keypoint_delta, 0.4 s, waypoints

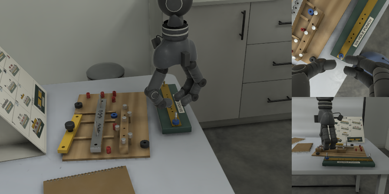R 58 472 820, 0 100 0, 86 0 51, 18, tips 0 -21 159, 15 20 160, -15 19 160. Camera 553, -2 48 88, 100 3 0

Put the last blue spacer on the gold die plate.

R475489516492500508509500488t500500500i500500500m500500500
